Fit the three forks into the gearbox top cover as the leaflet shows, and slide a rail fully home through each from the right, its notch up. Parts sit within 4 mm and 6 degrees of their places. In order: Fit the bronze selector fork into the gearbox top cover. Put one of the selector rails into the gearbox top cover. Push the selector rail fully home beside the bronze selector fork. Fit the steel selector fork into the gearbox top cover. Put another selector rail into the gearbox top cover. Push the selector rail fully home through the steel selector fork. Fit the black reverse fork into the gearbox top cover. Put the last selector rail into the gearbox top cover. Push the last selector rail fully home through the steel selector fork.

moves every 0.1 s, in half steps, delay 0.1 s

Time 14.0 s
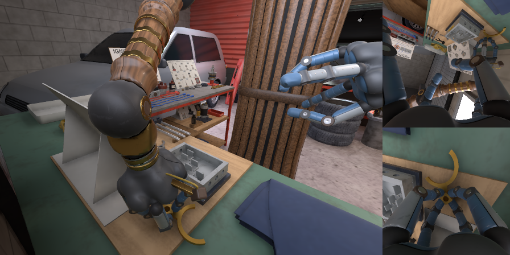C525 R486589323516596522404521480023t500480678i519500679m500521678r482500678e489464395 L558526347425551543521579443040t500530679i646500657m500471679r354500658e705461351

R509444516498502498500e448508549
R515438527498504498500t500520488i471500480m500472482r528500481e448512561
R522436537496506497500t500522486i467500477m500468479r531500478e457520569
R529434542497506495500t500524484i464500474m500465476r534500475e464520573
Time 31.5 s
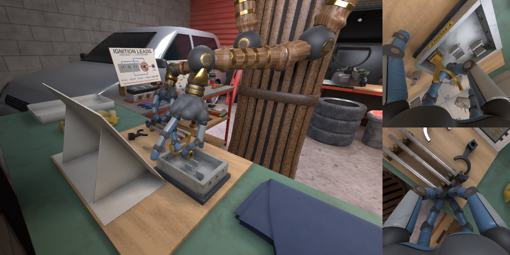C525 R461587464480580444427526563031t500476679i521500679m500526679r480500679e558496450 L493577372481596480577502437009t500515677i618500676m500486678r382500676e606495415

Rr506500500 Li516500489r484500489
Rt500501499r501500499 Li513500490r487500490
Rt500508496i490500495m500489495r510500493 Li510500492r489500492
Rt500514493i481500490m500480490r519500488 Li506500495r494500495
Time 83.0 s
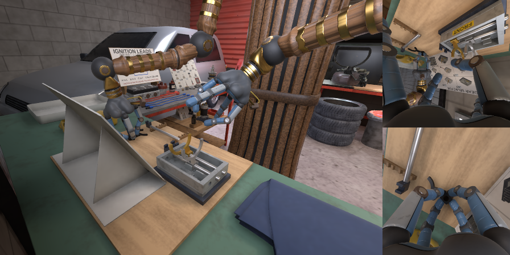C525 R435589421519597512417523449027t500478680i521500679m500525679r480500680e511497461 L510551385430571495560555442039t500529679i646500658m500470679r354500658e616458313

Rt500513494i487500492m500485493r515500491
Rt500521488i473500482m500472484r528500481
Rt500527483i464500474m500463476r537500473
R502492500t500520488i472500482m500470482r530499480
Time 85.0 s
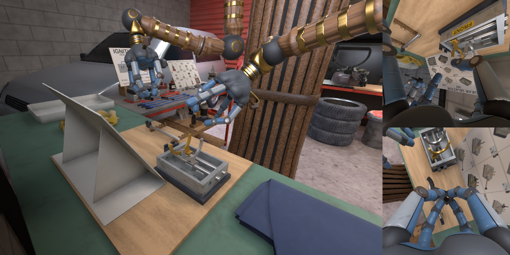C525 R461540412524587458409536522021t500482678i519500678m500522678r482501679e544499459 L510551385430571495560555442039t500529679i646500658m500470679r354500658e616458313

R562480485477550469500 L502482502507518505500
R570490483475554461500 L502466502514530511500
R571506481473550458500 L500452502521544516500e524428446
R563518481475544459500e566478472 L500446502523550519500e532430451
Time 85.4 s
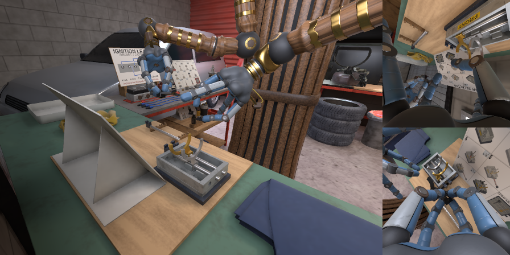C525 R474537408524572435434561543021t500482678i519500678m500522678r482501679e559496455 L509546386426566512546563438039t500529679i646500658m500470679r354500658e618452307

R554526486479538461500e556482496 L499450504523548521500e548460470
R547528490482530468500e545486508 L499458506521542518500e557492490
R535522496486520475500e530490502 L499468504516534513500
R523514498491512484500 L500478502510522510500
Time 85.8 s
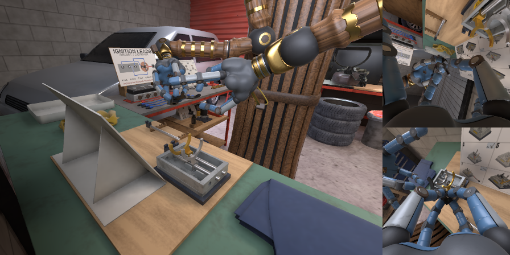C525 R486542404522554419466582546021t500482678i519500678m500523678r482501678e572492452 L509536387428552546516577438040t500529679i646500658m500470679r354500658e626442300

L500490502
R502502500
R500500502500500500500 L500498502
hold
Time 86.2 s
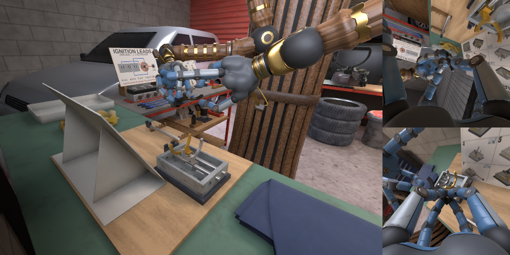C525 R487544403521551417472585545021t500482678i519500678m500523678r482501678e575491451 L509534388430548552509579439040t500529679i646500658m500470679r354500658e630444301

hold
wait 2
R499498504
L497500504
hold
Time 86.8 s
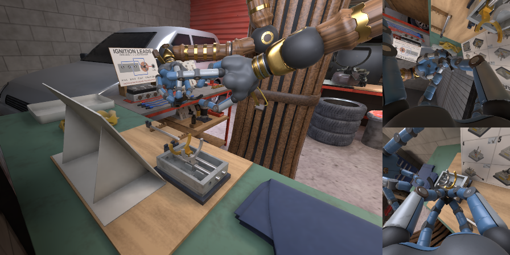C525 R487544404521551417472585545021t500482678i519500678m500523678r482501678e575491451 L509533388430548552509579440040t500529679i646500658m500470679r354500658e631444301

hold
Ri466499475m499465477r536498473
R500498502
L499500506t500495500m500504500
L489506514496500501500m500505500
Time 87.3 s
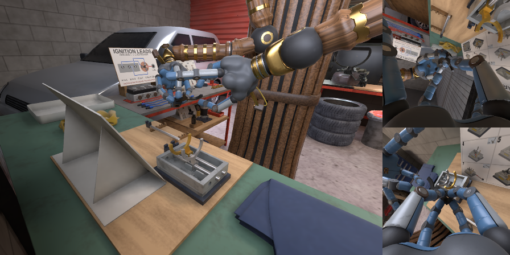C525 R487544404521551417472585545021t500482678i519500678m500522678r482501678e574491451 L509534388430548552509579440039t500529679i646500658m500470679r354500658e630444301

L479512525494500501500t500495500m500505500
L470518531492498499500t500495500m500505500
L466522530492498499500t500495500m500505500
L471520527t500495500m500505500
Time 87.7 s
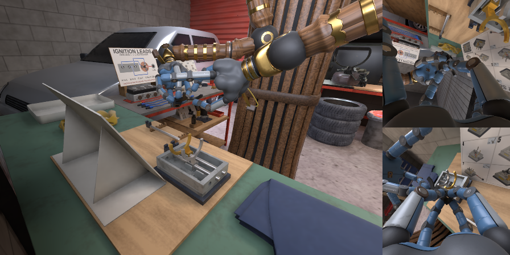C525 R487544404521551417472585545021t500482678i519500678m500522678r482501678e574491451 L503537393429551550510576436027t500522679i646500658m500476679r354500658e622445302

L480514519t500495500m500505500
L492506509t500495500m500506500
L499500504t500495500m500506500
L502500502t500495500m500506500
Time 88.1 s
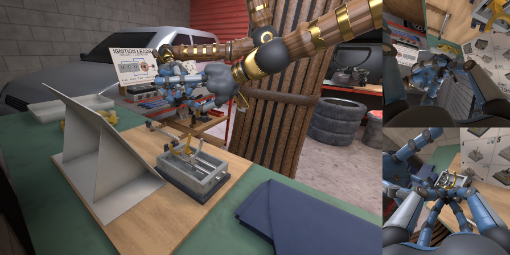C525 R487544404521551417472585545021t500482678i519500678m500522678r482501678e574491451 L499540396429551549510576435014t500516679i646500658m500482679r354500658e616448305

Lt500495500m500506500
Lt500495500m500506500
Lt500500499m500507499
Lt500496498m500505497
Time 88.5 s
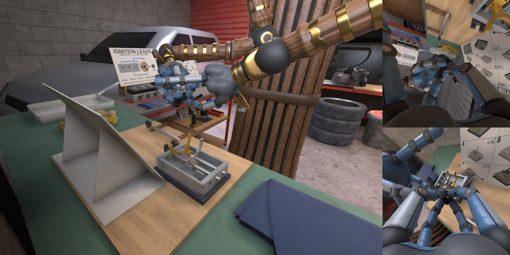C525 R487544404521551417472585545021t500482678i519500678m500522678r482501678e574491451 L499540396429551549510576435004t500512680i646500658m500488680r354500658e616448305

Lt500486492i497500502m500519488r503500503
Lt500476485i494500506m500530477r507500506
Lt500473481i492500506m500536471r507500506
Li492500506r508500506
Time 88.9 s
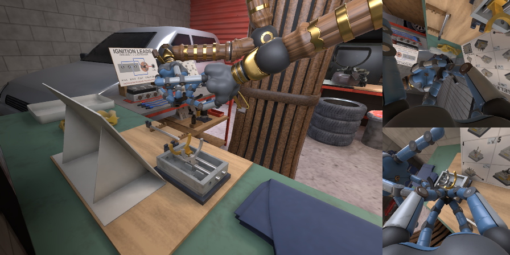C525 R487544404521551417472585545021t500482678i519500678m500522678r482500678e574491451 L499540396429551549510576435001t500510679i642500661m500490679r358500661e616448305

Li492500506r508500506
Rt500514492i478500486m499478488r523499485 Li492500505m500535472r508500506
R502500502t500502499i496500498m500496498r504500498 Li492500505r508500505
Rt500499500i501500500m500501500r499500500 Li492500505r508500505
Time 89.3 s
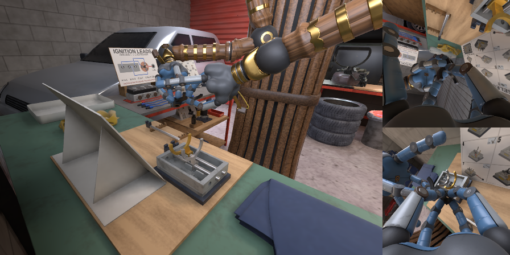C525 R487544404521551417472585545022t500481678i519500678m500523678r482500679e574491451 L499540396429551549510576435000t500510678i632500668m500490679r367500668e616448305

Rt500499500i501500500m500501500r499500500 Li492500505r507500505
Rt500498499i501500499m500501499r499500499 Li492500505r508500505
Rt500498499i502500499m500502499r498500499 Li491500504r505500503
Rt500492500i507500500m500507500r492500500 Li492500504r499500499
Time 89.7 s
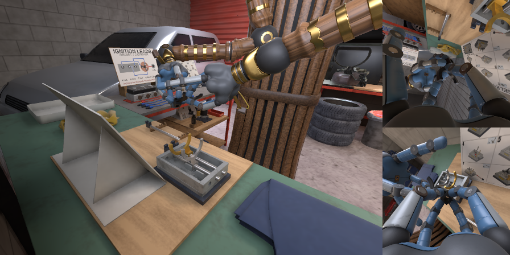C525 R487544404521551417472585545027t500479678i521500678m500525678r479500679e574491451 L499540396429551549510576435000t500510678i623500674m500490679r377500674e616448305

Ri508500501m500507501r491500500 Lr499500499
Ri506500501r494500500
Rm500501500 Lr503500501
R499496506m500498500
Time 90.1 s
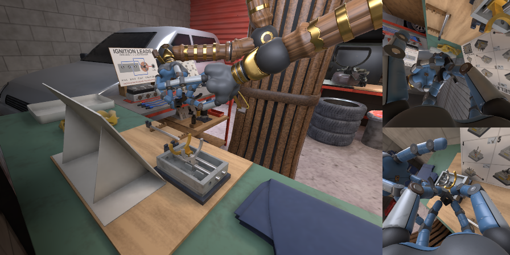C525 R487544404521551417472585545041t500471679i528500679m500532679r471500679e574491451 L499540396429551549510576435000t500510678i616500677m500490679r377500674e616448305

R497490516m500497500e496504520 Lr504500502
R493486529e494506529 L502498500r504500502
R487484548501500504500 L507496497496498497500
R478492563504500509500 L517496487491492492500
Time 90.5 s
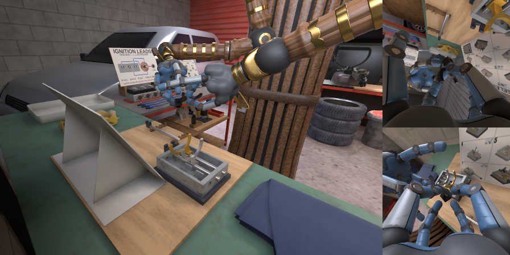C525 R486542408521551417471584545039t500471679i529500679m500529679r471500679e574492454 L499540396429552548510575435000t500510678i616500677m500490679r381500676e616448305

R467512569507500518500e479508523 L530498469481484482500e447424470
R457534569512498525500 L540502450471476470500t500475483r502500500e412392469
R452552570515498529500 L545508435462470462500e379378485
R450562572516498532500 L541518422457466457500e360386510
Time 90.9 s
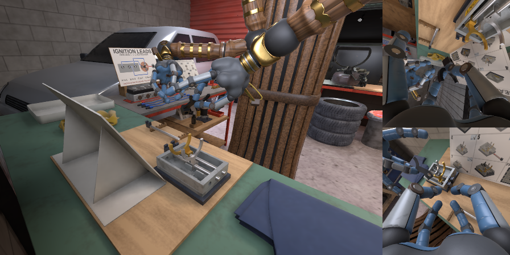C525 R477546423513559421459576550038t500471679i529500679m500529679r471500679e570493458 L507541386434570529532560427000t500510678i616500677m500490679r384500677e604433300

R448566574518498534500 L525532409454462455500e352412539
R448568574522498537500 L508542404451460456500e374456554
R447570576524496537500 L496550414456466463500e428518550
R448568574524496535500 L491558429465472469500e479568539
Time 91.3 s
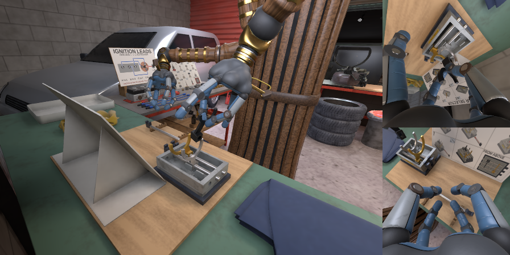C525 R466560437499569428442559557038t500471679i529500679m500529679r471500679e566495461 L512548367454588491563525426000t500510678i616500677m500490679r384500677e577416305

R453562568525496531500 L495560452477482479500e511588529
R458556561523498529500 L499556475488490490500e529588522
R471542545518498522500 L502542490e521562518
R484526530512498512500 L502526498e508532514
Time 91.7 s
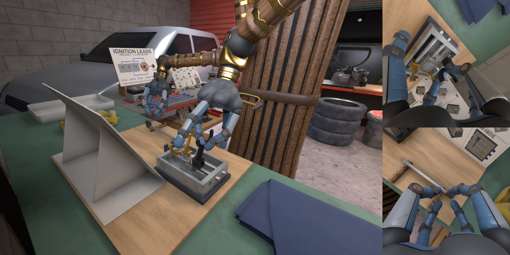C525 R454575453484578439429534562038t500471679i529500679m500529679r471500679e561496462 L510562355472591470575501434000t500510679i616500677m501490679r384500676e578432311

R493512515507500507500 L502512502498500502500
hold
hold
hold
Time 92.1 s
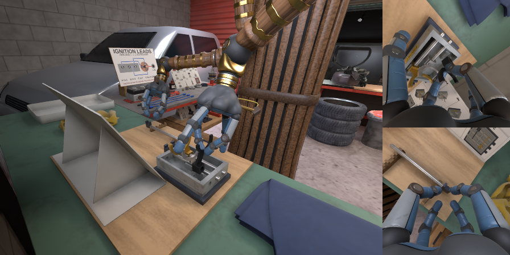C525 R451579457480580443426526563038t500471679i529500679m500529679r471500679e560496463 L510565355472591468575500434000t500510679i616500677m501490679r384500676e579436313

hold
R502498500
hold
R502498498 L502496500
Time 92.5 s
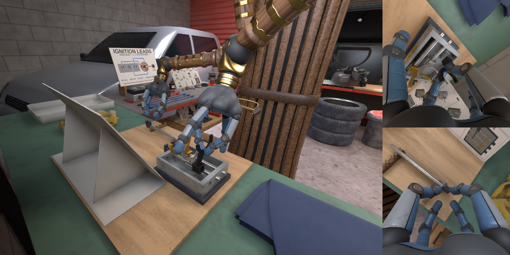C525 R451579457480580444427526563038t500471679i529500679m500529679r471500679e560496463 L511565355472591468575500434000t500510679i616500677m501490679r384500676e579436313

L504496499
hold
hold
hold
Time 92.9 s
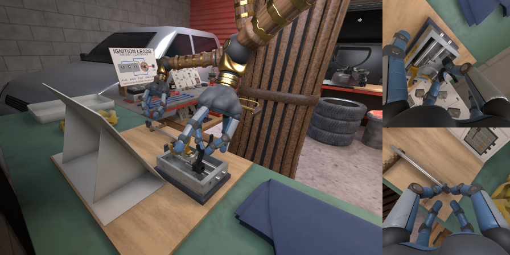C525 R451579457480580444427526563038t500471679i529500679m500529679r471500679e561496463 L511565355472591468575500434000t500510679i616500677m501490679r384500676e579436313

R501504496 L502506502497498504500
R500512490 L502512502497498507500
R499518484 L502516502497498507500e513528508
R497522481 L504520501497500506500e521534508
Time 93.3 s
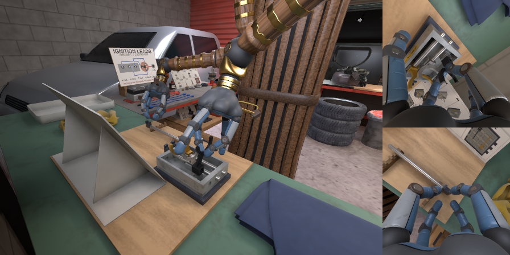C525 R451581455480580444427526563038t500471679i529500679m500529679r471500679e560496463 L510567355470589467576502435000t500510679i616500677m501490679r384500676e580438314

R495522483 L504522501497500504500e522536510
R497518485 L504522503495500503500e520534512
R500514490 L504518503495500505500
R501510494 L504514503
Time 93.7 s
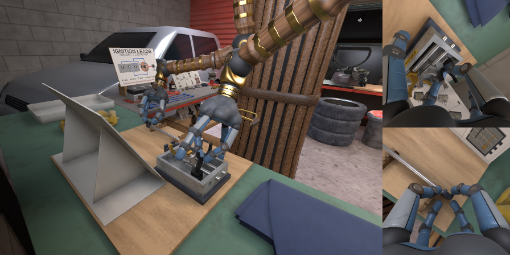C525 R450586451480580444427526563038t500471679i529500679m500529679r471500679e559496463 L510573355468588464576502435000t500510679i616500677m501490679r384500676e584446316

L504506503
R502500498
Lm498536472r500500501
L502498498
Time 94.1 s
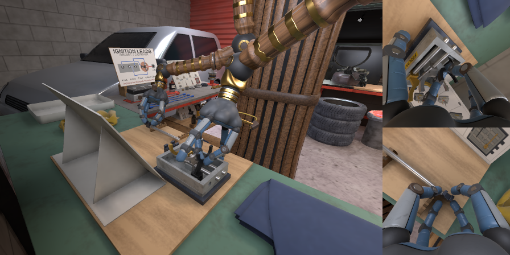C525 R449587451480580444427526563038t500471679i529500679m500529679r471500679e558497463 L511574355467587464576502435000t500510679i616500677m501490679r384500676e585448317

hold
hold
Rt500502500i498500500m500497500r502500500 Lt500481487m499528480
Rt500505500i496500500m500495500r504500500 Lt500493496m500510494
Ri496500500m500495500r504500500 Lt500501500m500499500
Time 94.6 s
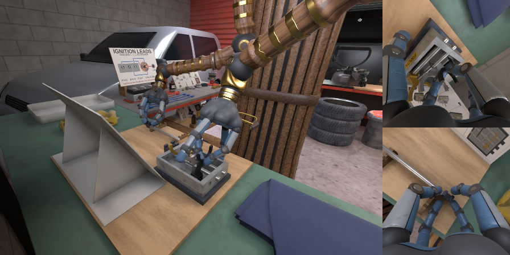C525 R449587451480580444427526563036t500472679i528500679m500528679r472500679e558497463 L511574355467587464576502435000t500510679i616500677m500490679r384500677e585448317

Rt500505500i495500500m500494500r505500500 Lt500501500m500499500
Rt500505500i495500500m500499499r505500500 Lt500502500m500499500
Rt500499500i500499500m500500499r505500500 Lt500502499m500499499
Rt500499500i501500500r505500500 Lt500505499i506500497m499495499r494500497
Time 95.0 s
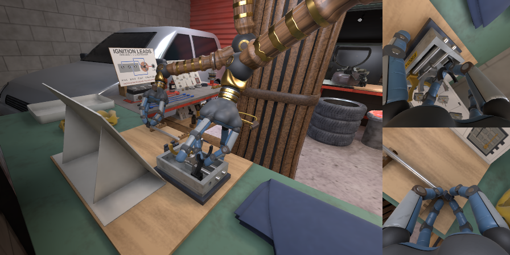C525 R449587451480580444427526563029t500477680i524500680m500525680r477500679e558497463 L511574355467587464576502435006t500513679i616500677m501487680r384500677e585448317

Rr505500500 Lt500505500i516500491m499494499r484500491
Rr505500500 Li517500490r483500490
Rr505500500 Li516500490m500498501r484500490
Rr506500500 Li514500491r485500489
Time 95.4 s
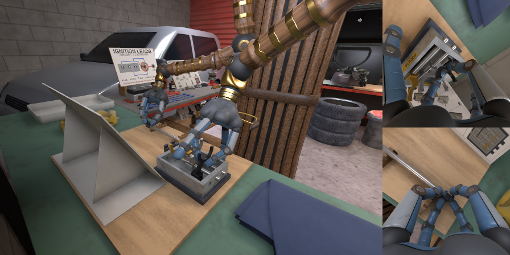C525 R449587451480580444427526563031t500475679i526500679m500526679r483500679e558497463 L510574355467587464576502435016t500518679i630500669m500482678r369500669e585448317

Rr506500500 Li511500492r488500490
Rt500505498i493500497m500494498r506500497 Li508500493r492500493
Rt500507497i491500496m500492496r508500495 Li505500496r495500496
Rt500506497m500492496 L504498503
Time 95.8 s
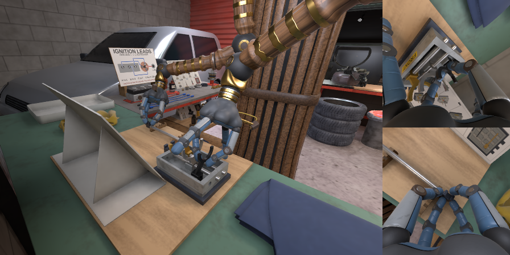C525 R450587451480580444427526563029t500477679i524499679m500525679r486501680e559497463 L511574355467587464576502435016t500518679i643500660m500482679r356500659e585448317

R500498500i493502497m500491496r508499495 L507488505
R500494500t500506497m500489495r509499495 L510474510500500502500
R500482500i493503496m500488494r510499494 L512458521503500505500
R500468498t500508496i493503496m499487494 L514444535511502506500e515476474
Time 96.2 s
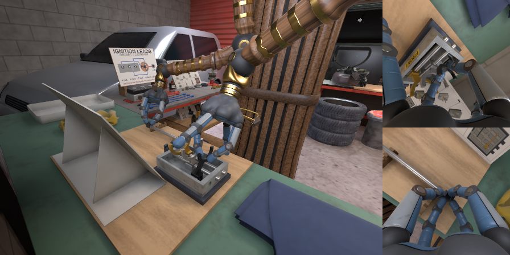C525 R450586451480580444427526563027t500478678i520498677m500524679r488500678e559497463 L512570357466587464576503435016t500518679i646500658m500482679r354500657e586447316

R494454487500500500500t500509496i496502498m499486493r509500495 L503434551524506515500e531470463
R489452470500500498500t500503499i496499499m500495498 L489432561536510523500
R474460442503498496500t500503499i495499498m500496498r504500498 L479436567546512527500
R463472416505498493500t500499503i505499505m500504505r496500505 L473442568550512528500
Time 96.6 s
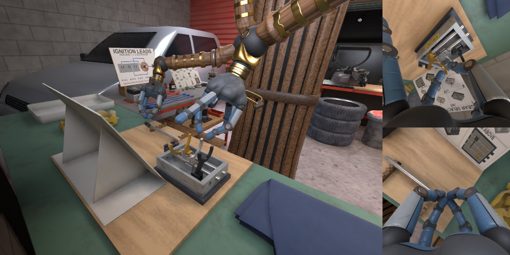C525 R448578447480581444427526563012t500484676i514501674m500515674r495500674e560496463 L511558367456587480572522434016t500518679i646500658m500482679r354500657e593442309

R456486400505498493500i504500505 L478456555540510524500
R455500394505496493500t500501502m500502503r498500504 L485472536528508515500
R457512404503496494500t500504500i497500501m500496500r502500501 L492484519515504509500
R471514438503498496500t500505500i495500500m500495500
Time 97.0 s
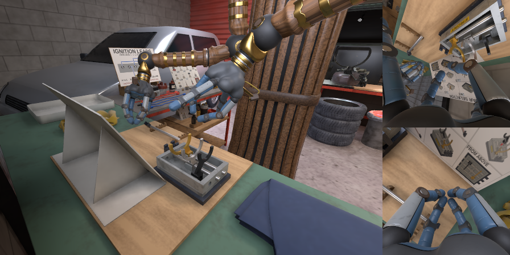C525 R437576423487584448427527562016t500483679i517500679m500518679r492500679e551498463 L505548380441580509561552440016t500518679i646500658m500482679r354500657e606443304

R490506478t500505500i495500500m500495500
Rt500506500i495500500m500495500
Rt500507499i495500500m500494499
Rt500508499i494500500m499493499
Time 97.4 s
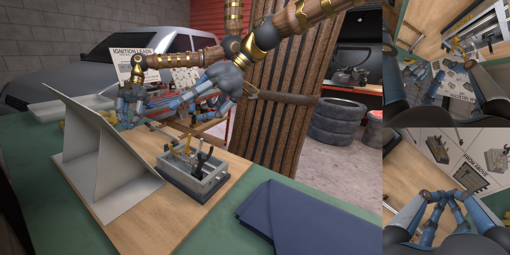C525 R435577418488585449427527562009t500487680i512500679m501515680r492501680e546499463 L505547381441580510561553441016t500518679i646500658m500482679r354500657e608443304

Rt500507498i494500499m499492498 L502500500
Rt500502498i498499499m499495498r498499499
R506492513505500497500t500495498i505499498m499501498r493498499
R513482531510500492500t500490498i512499499m500507497r488499499 L502500500
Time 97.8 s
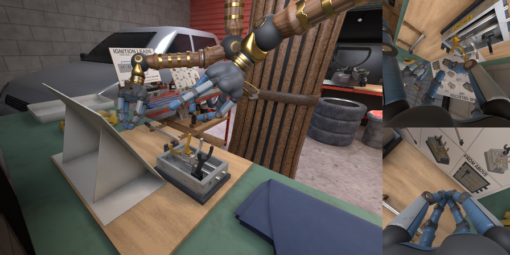C525 R435577418488585449427527562007t500488681i511500681m500514681r490501680e546499463 L505547380441580510561553441016t500518679i646500658m500482679r354500657e608443304

R522476559519502483500t500487499i517500500m500514499r483500500 L502500500
R531474585529502477500t500487499i514500500m500514500r485500500 L502500500
R533486598533502474500 L500500500
R535502598534502472500m500504500
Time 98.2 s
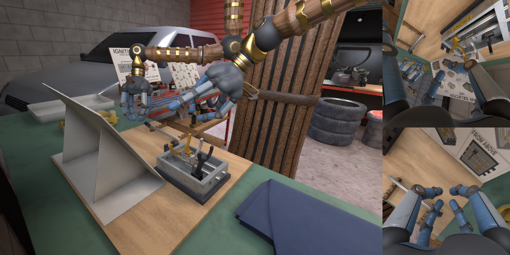C525 R441573434499593464431526568034t500473679i526500679m500526679r474500679e545499464 L505548380441580510561553441016t500518679i646500658m500482679r354500657e608443304

R528512580529502477500t500499500i502500500
R520514555521502484500
R513508531
R506502511505500497500
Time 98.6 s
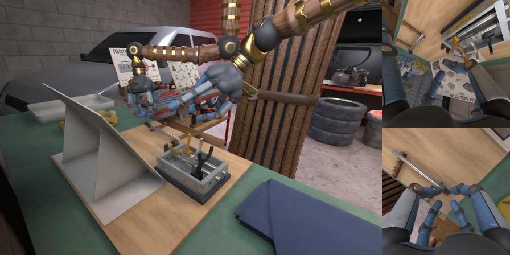C525 R446576449513597481436523573038t500471679i529500679m500528679r471500679e541499464 L505548380441580510561553441016t500518679i646500658m500482679r354500657e607443304

hold
R502498500
hold
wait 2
R502510498504500499500
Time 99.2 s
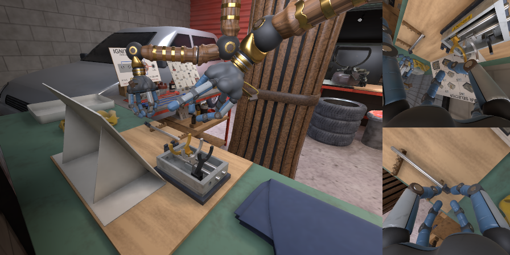C525 R446576450513597482436522574038t500471679i529500679m500528679r471500679e541499464 L505548380441580510561553441016t500518679i646500658m500482679r354500657e607443304

R503522494507500495500
R505530493507500495500
R505532495505498495500
R507528495
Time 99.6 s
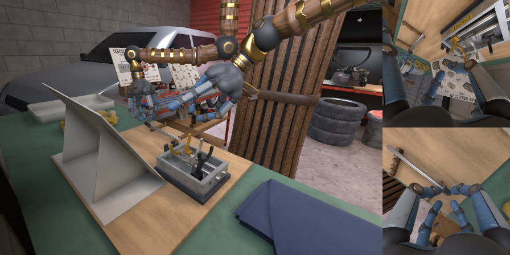C525 R447580449516598486437521575038t500471679i529500679m500528679r471500679e539499464 L505548380441580510561553441016t500518679i646500658m500482679r354500657e607443304

R507524497
R506518499
R504512499
R504506499
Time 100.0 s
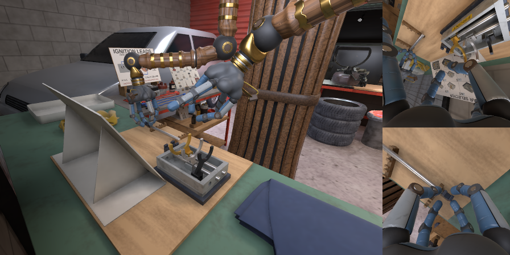C525 R447586448518598487436521574038t500471679i529500679m500528679r471500679e537499464 L505548380441580510561553441016t500518679i646500658m500482679r354500657e607443304

hold
hold
hold
Rt500505500i495500500m500495500r505500500
hold
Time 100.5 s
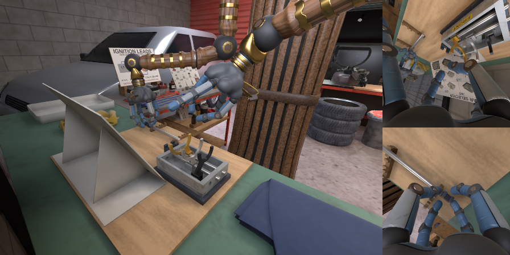C525 R448587448518598487436521574038t500471679i529500679m500528679r471500679e538499464 L505548380441580510561553441016t500518679i646500658m500482679r354500657e607443304

Rt500505500i495500500m500494500r505500500
Rt500505500i494500500m500499500r505500500
Rt500505500i494500500r505500500
Rt500501500i494500500r505500500
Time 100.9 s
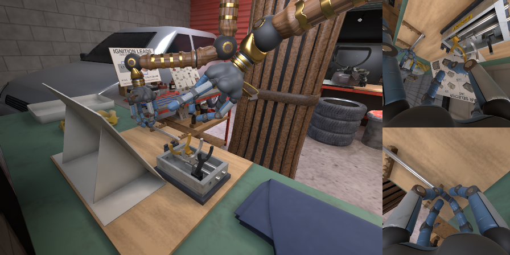C525 R448587448518598487436521574030t500476680i522500679m500526680r477500679e538499464 L505548380441580510561553441016t500518679i646500658m500482679r354500657e607443304

Rt500500499i494500500m500499499r506500500
Ri494500499r505500500
Ri499500499r506500500
Rt500505498i492501496m500492497r506500497
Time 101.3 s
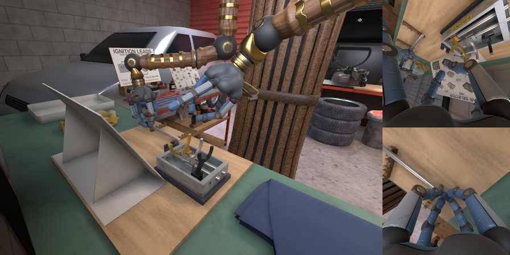C525 R448587448518598487436521574030t500476679i517499680m500526680r482500680e538499464 L505548380441580510561553441016t500518679i646500658m500482679r354500657e607443304

Rt500514493i480501488m500479489r519500488
Rt500522487i468501479m500468481r530500478
Rt500524485i466501476m500466477r532500476
R500498500t500523486m500466478r531500477
